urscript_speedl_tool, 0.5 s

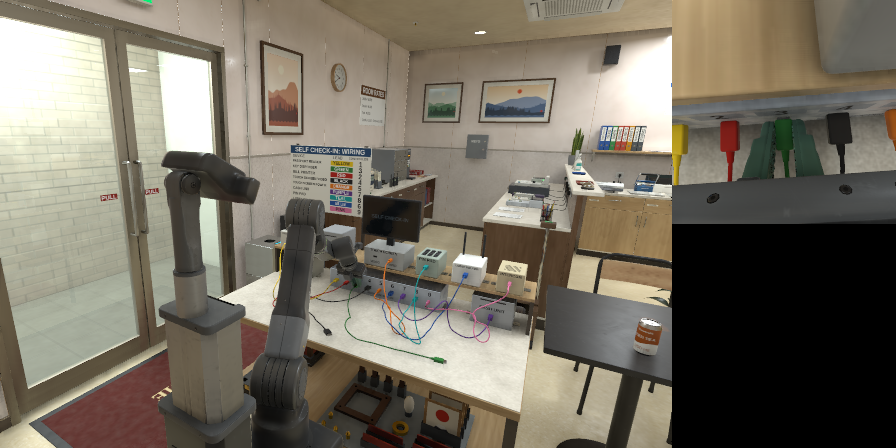R 97 606 1429, 27 84 47, 87 0 -50, 15. Base. Camera 656, 0 24 97, 100 -2 0

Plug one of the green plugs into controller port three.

speedl(in_tool([-0.006, 0.000, -0.006, 0.00, 0.00, 0.00]), a=5)
rq_move(255)
set_base([0.000, 0.000, 0.000])
